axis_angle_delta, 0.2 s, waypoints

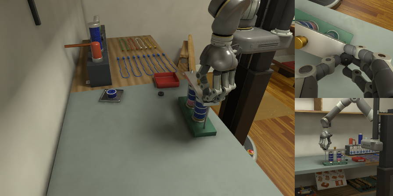R 441 417 190, 0 0 -100, -24 97 0, 24, tips 0 -19 175, 30 8 173, 0 28 179, -30 8 173. Base. Camera 780 908 548, -19 -81 -56, -97 23 -1

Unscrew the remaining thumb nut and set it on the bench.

position: 0.1 0.3 -0.1; rotation: 0.00 0.00 1.00 27.5; gripper: 0.9; thumb: 0.0 1.9 -0.8; index: 0.0 0.0 0.1; middle: 0.0 -2.3 -0.7; ring: 0.0 0.0 0.1
base: 0.0 0.0 0.0
